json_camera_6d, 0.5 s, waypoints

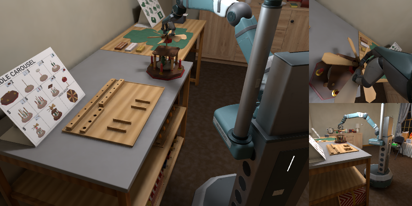R 83 -393 1452, 9 81 57, -64 -40 66, 8, tips 20 30 107, 19 61 108, 7 45 63. Base. Camera 1486, -1 -83 -56
{"arm": {"position": [0.083, -0.393, 1.452], "rotation": [-0.765, 0.424, -0.485, -0.639, -0.397, 0.659], "gripper": 0.008, "thumb": [0.020, 0.030, 0.107], "index": [0.019, 0.061, 0.108], "middle": [0.007, 0.045, 0.063]}, "base": [0.000, 0.000, 0.000]}

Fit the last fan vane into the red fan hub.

{"arm": {"position": [0.084, -0.391, 1.453], "rotation": [-0.741, 0.456, -0.492, -0.665, -0.399, 0.631], "gripper": 0.000, "thumb": [0.019, 0.040, 0.102], "index": [0.020, 0.050, 0.102], "middle": [0.007, 0.045, 0.063]}, "base": [0.000, 0.000, 0.000]}
